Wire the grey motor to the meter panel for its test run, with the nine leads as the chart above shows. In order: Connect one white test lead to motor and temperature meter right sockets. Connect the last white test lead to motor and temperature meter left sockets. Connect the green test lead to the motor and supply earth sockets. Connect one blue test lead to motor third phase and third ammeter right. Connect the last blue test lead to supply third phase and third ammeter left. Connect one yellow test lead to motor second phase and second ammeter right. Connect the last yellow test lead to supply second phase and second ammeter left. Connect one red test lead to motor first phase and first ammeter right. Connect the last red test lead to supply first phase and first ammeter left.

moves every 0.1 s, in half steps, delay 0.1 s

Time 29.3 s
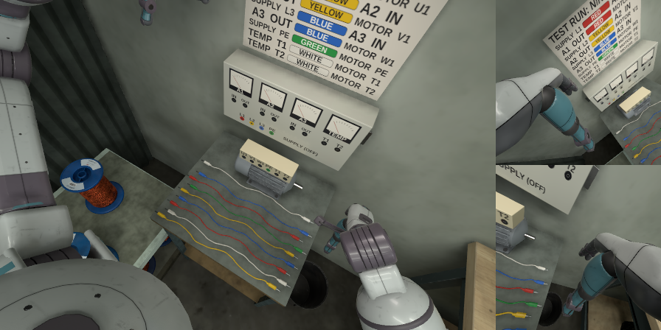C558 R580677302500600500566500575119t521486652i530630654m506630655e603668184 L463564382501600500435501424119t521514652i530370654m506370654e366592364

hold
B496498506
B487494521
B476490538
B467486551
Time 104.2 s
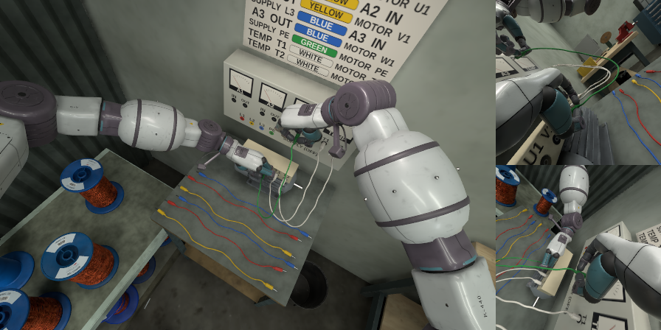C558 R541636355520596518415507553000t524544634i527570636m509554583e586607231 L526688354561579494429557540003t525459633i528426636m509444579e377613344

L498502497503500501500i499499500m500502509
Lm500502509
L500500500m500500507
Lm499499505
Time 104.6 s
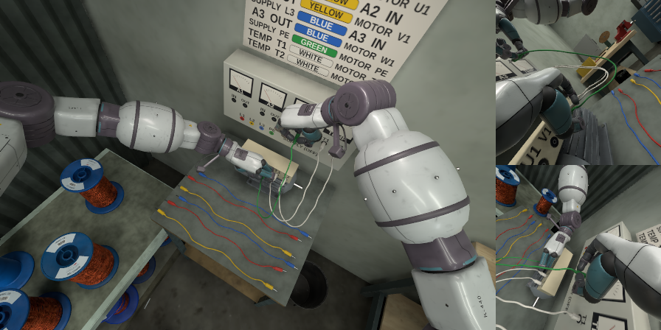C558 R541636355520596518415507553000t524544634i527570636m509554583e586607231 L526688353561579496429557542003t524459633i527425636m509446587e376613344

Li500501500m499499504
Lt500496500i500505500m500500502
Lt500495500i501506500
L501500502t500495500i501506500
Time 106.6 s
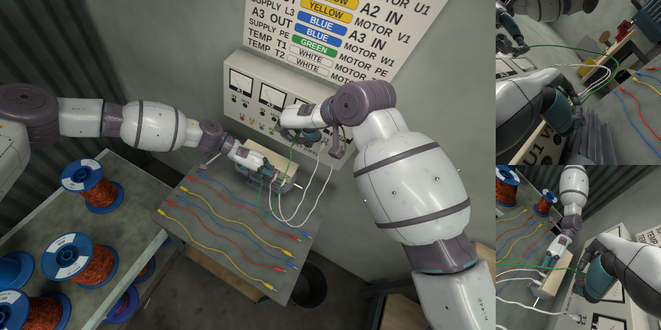C558 R540635354520596519415507553000t524544633i527570636m509554584e586607231 L527688355561579496429557542000t528453632i529433635m509445580e379614344

hold
L510504517
L507504512
L505502509
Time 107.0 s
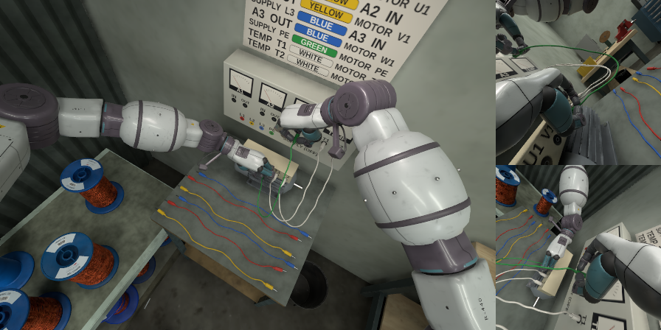C558 R540635354520596519415507553000t524544633i527570636m509554584e586607231 L527688355561579496429557542000t528453632i529433635m509445580e379614344

L502502503
L500500500
L498500497
hold
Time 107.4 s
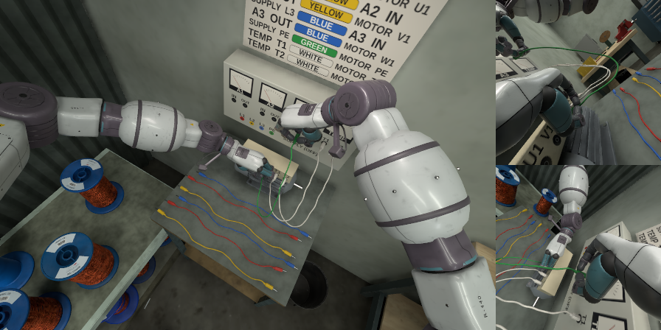C558 R541636355520596518415507553000t524544633i527570636m509554584e586607231 L527688355561579496429557541000t526453633i528433635m509445580e378614344

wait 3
L499500498
hold
R500500500 L501500497
hold
hold
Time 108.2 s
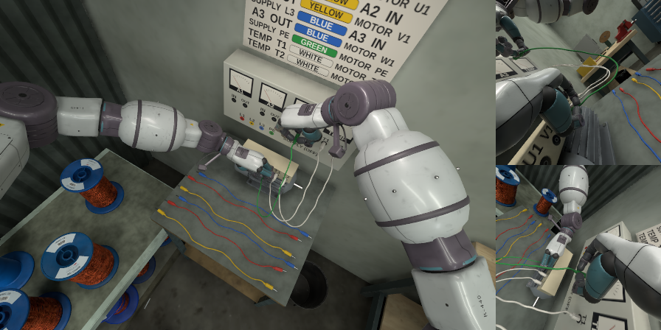C558 R541636355520596518415507553000t524544633i527570636m509554584e586607231 L526688354561579496429557541000t525453633i528433635m509445580e377614344

Lm500499499
Lt501488493i502512492m500500501
L500500500t500496497i500502496m500501506
Lt499506500i499492499m500501511
Lt499508501i499490500m500499509
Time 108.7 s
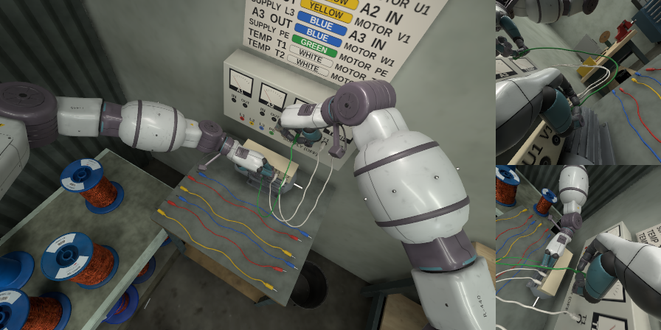C558 R541636355520596518415507553000t524544633i527570636m509554584e586607231 L526688354561579496429557541000t525454632i527432635m509446583e378614344

L500498500t499509502i498490501m500500507
L497496499t500505501i499495501
L490490499t500501500i500499500
L484482500i500501500
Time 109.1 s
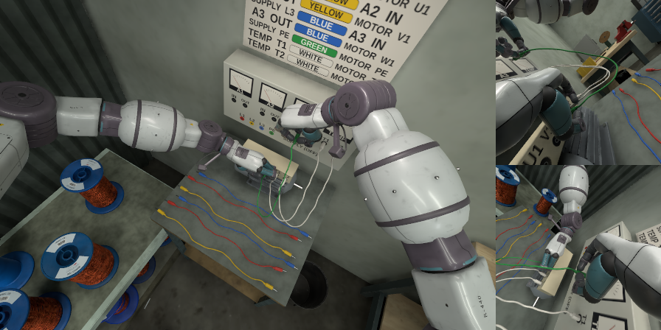C558 R541636355520596518415507553000t524544633i527570636m509554584e586607231 L526687354561579496429557542008t524462633i526421635m509446592e377614344

L474470503
L466458508
L456448520
L454444529
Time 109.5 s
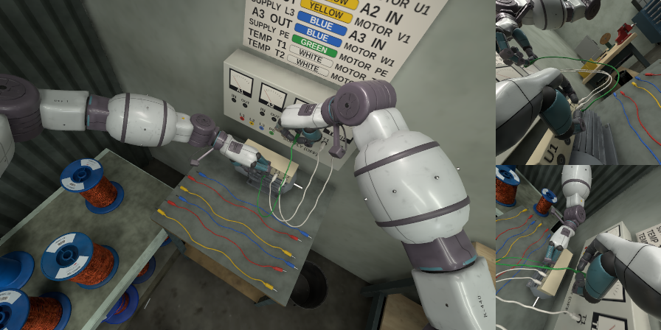C558 R541636355520596518415507553000t524544633i527570636m509554584e586607231 L520680356561579496429557542007t524462633i526422635m509446592e371609344

L461452529
L471464521
L484478512
L494488506
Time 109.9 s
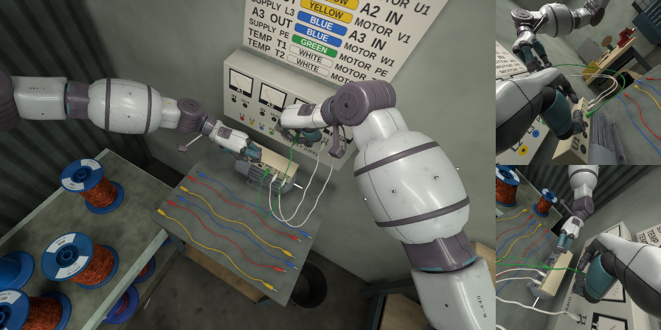C558 R541636355520596518415507553000t524544633i527570636m509554584e586607231 L512670361561579496429557542007t524462633i526422635m509446592e364601344

hold
hold
hold
L489502497498496501500
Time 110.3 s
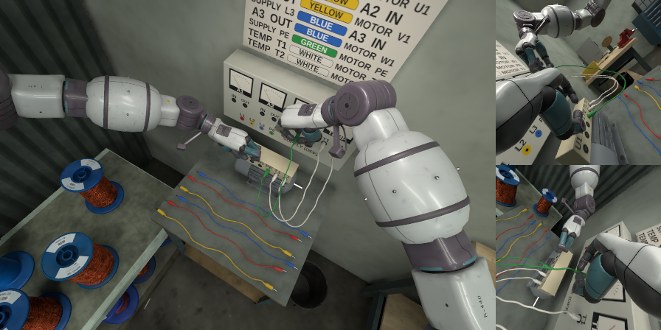C558 R541636355520596518415507553000t524544633i527570636m509554584e586607231 L512670361561579496429557542007t524462633i526422635m509446592e363600344

L475506493498492504500
Rt500503499 L457510490494484506500
L443514489493478508500
R497504502 L429522497493472511500
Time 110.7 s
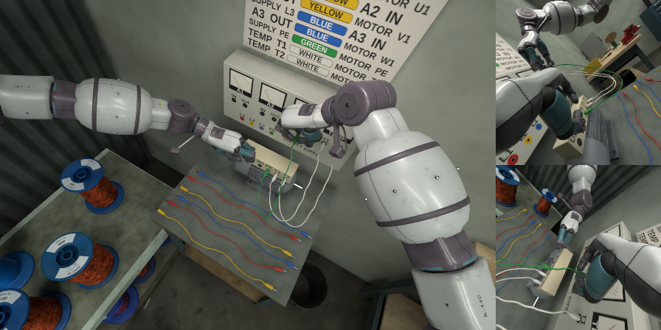C558 R541636355520596518415507553000t524544633i527570636m509554584e586607231 L505671360559581499424556533007t524462633i526422635m509446592e357599342

R491510505 L427522505491468512500
R483524514 L429522517489466513500
R472536523 L434522526487464514500
R462552531 L438522533490464515500
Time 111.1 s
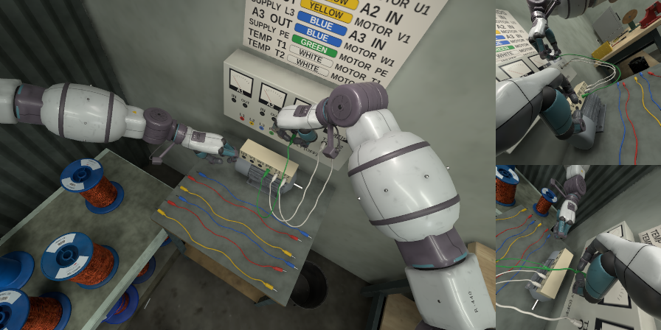C558 R538639357520596518415507553000t523544633i527570636m509554584e585608232 L489676362550586506414550509007t524462633i526422635m509446592e342596337

R456562536e478520533 L439524535490466515500
R453568538 L438522533490466515500
R455564537m500500499 L438522533490466515500
R459560533t501504498i501496498m500501498 L441520534490466515500
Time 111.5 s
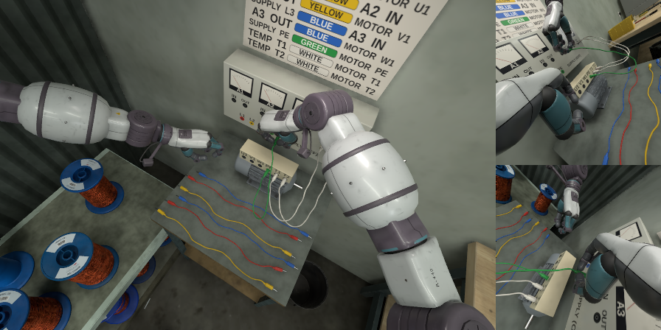C558 R529653365520596518415508553000t523544633i527570636m509554584e580613239 L475681370539591510410541482007t524462633i526422635m509446592e335589334

R471554530t501505498m500501497 L443522530490466515500
R484546525i501495497m500501497 L452524525490466515500
R496538521 L465526520490466515500e511478503
R500528516t500504499i500496498 L481526511490466515500e516494507
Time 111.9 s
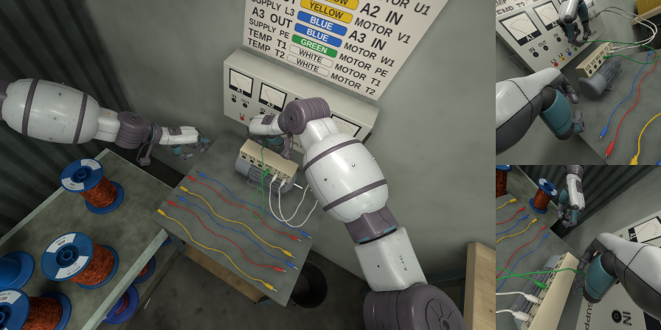C558 R523664371520596518415508553000t524544633i527570636m509556580e574619246 L463687376528595511415530456007t524462633i526422635m509446592e333582332

R505520509t500502499i500497498 L493528504491466517500e518512511
R505510504m500499502e498498501 L500528500491466517500e518528511
R504506502m500499503 L502530496490466515500e518538511
R501500502 L504528495490466515500e520546511
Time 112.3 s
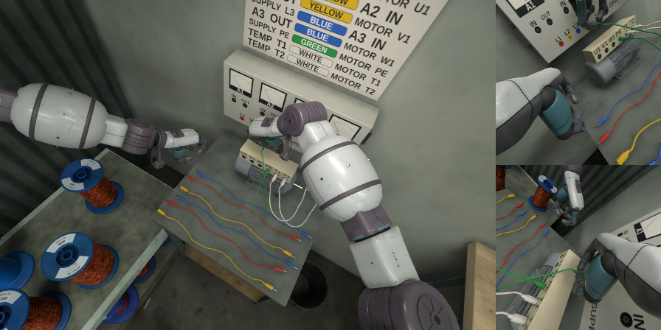C558 R524668373520596518415508553000t523544633i527570636m509555581e573621247 L460693377515599508427516433007t524462633i526422635m509446592e336585334

L502532496490466515500e524548514
L502532496492470514500e530534515
L503528498494474510500e537518516
L504520500498480508500e530506513
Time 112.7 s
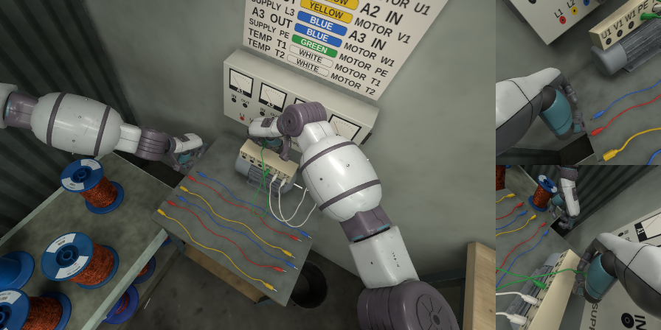C558 R524668373520596518415508553000t523544633i527570636m509555583e573621247 L460700376504600503445504417007t524462633i526422635m509446592e340593336

L503516498499488505500
L502514499
hold
L500504500
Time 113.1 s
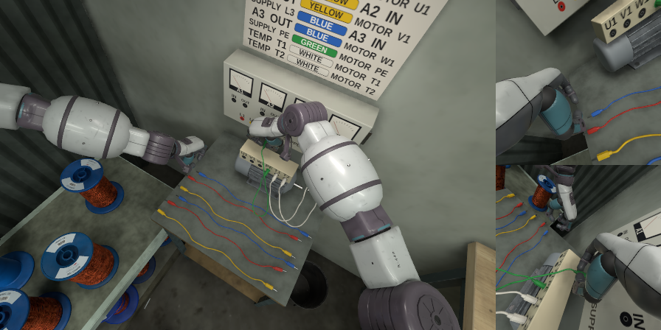C558 R524668373520596518415507553000t523544633i527570636m509555583e573621247 L460703376501600501451502413007t524462633i526422635m509446592e345595338

hold
hold
hold
L500498500498500501500
hold
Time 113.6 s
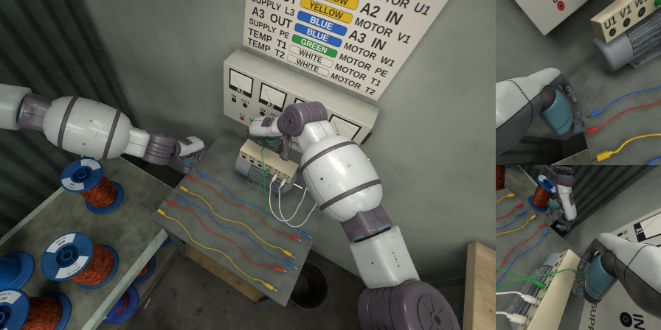C558 R524668373520596518415507553000t523544633i527570636m509555583e573621247 L460704376501600501451502413007t524462633i526422635m509446592e345595338

R503500505 L501500502500500500500
R505502509500502500500
R507502512500506500500 L500500500
R508502514501506502500
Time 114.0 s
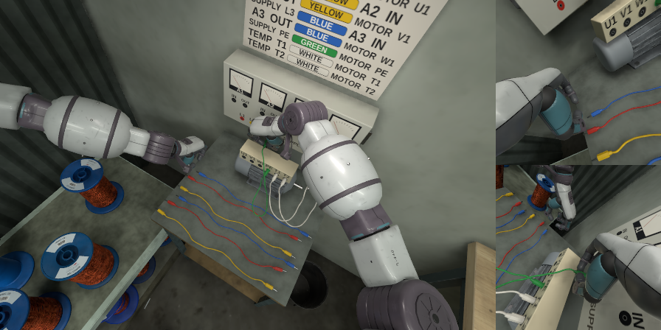C558 R525668374520596518416507554000t523544633i527570636m509555583e572621247 L460703376501600501451501413007t524462633i526422635m509446592e345595338

R507500512
R506500510
R505500509
R505500509
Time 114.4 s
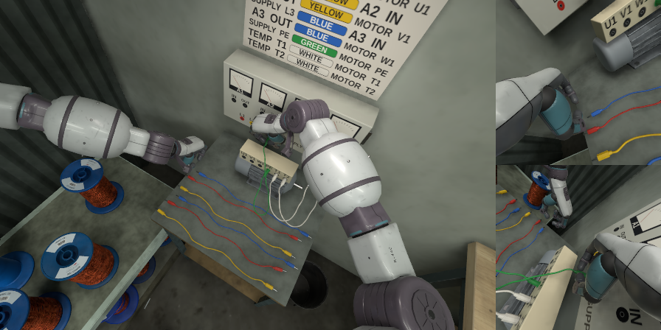C558 R526668377520596518417507556000t523544633i527570636m509555583e571621249 L460703376501600501451501413007t524462633i526422635m509446592e345595338

hold
R502500503
hold
Rm500500501
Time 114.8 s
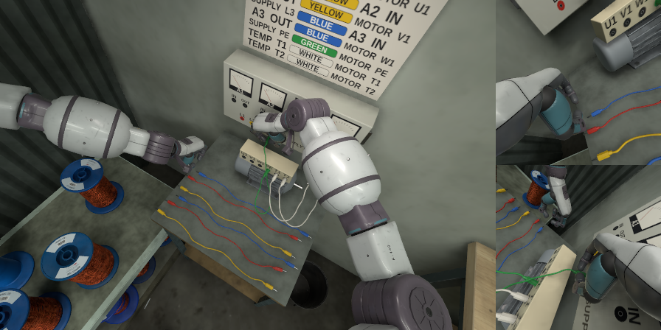C558 R527668378520596518417507556000t523544633i527570636m509555583e571621250 L460703376501600501451501413007t524462633i526422635m509446592e345595338

hold
hold
hold
hold
R500496500t501504499i501496498m500500501
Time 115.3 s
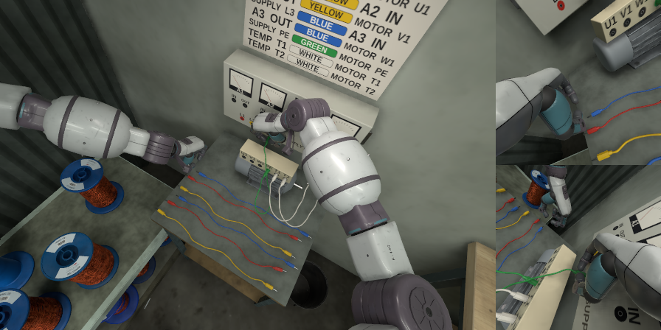C558 R527668378520596518417507556000t523544633i527570636m509555583e571621250 L460703376501600501451501413007t524462633i526422635m509446592e345595338

R498494501t501506498i501494497m500500499
R498492501502500499500t501507497i501493496m500500498
R498490501m500500497
R498488501t501508496i502491495m500501497
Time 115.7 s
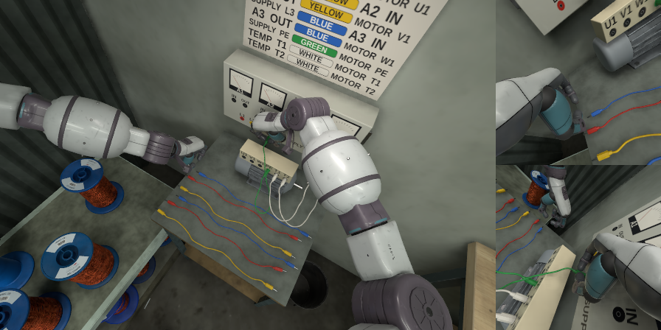C558 R526668378520596519417507556000t524545633i527570636m509555583e571621250 L460703376501600501451501413007t524462633i526422635m509446592e345595338

R497488502
R499492503t500509496i502490495m500501498
R500494504t500511495i502488493
R501496506t500513493i502487492
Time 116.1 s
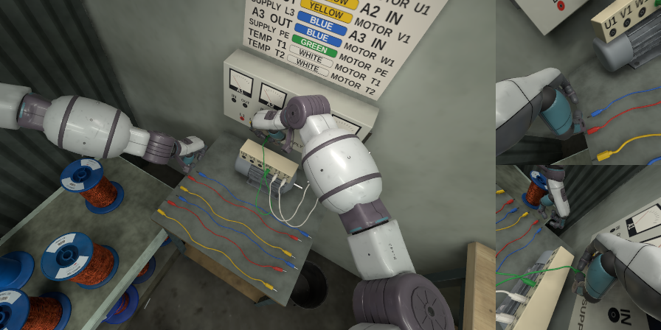C558 R526666378520596519417507556000t524544633i527570636m509556579e571620250 L460703376501600501451501413007t524462633i526422635m509446592e345595338

R502496508t501515492i503486491
R505498509t501516491i503484490
R505500509
Ri500486491
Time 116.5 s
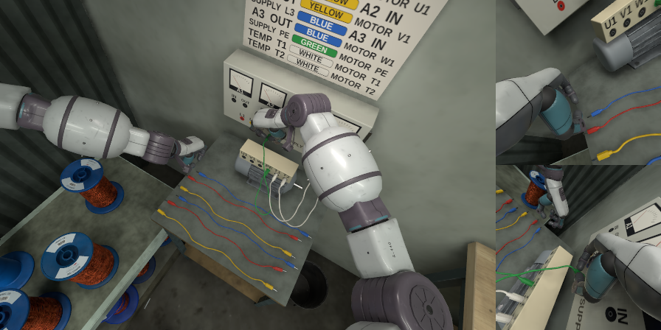C558 R527665379520596519417507556000t525544634i530569636m509556579e570620251 L460703376501600501451501413007t524462633i526422635m509446592e345595338

hold
hold
R499500505
R499500505500500500500
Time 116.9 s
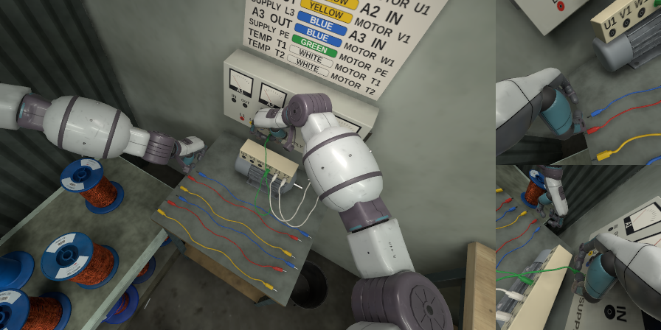C558 R527665379520596519417507556000t525544634i534567635m509556579e570620251 L460703375501600501451501413007t524462633i526422635m509446592e345595338

R499502505505500497500
R497502506509500495500
R496500505512500493500t501517491
R496500505514500492500e511498487
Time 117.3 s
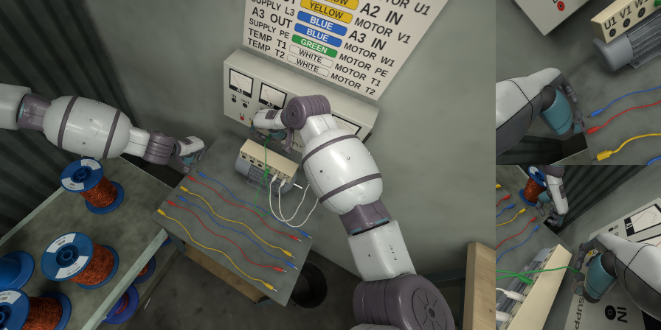C558 R527665379523595522418506556000t526544634i534567635m509556579e571620250 L460703375501600501451501413007t524462633i526422635m509446592e345595338

R497502506510498494500
R497502506505498497500
hold
R497502506
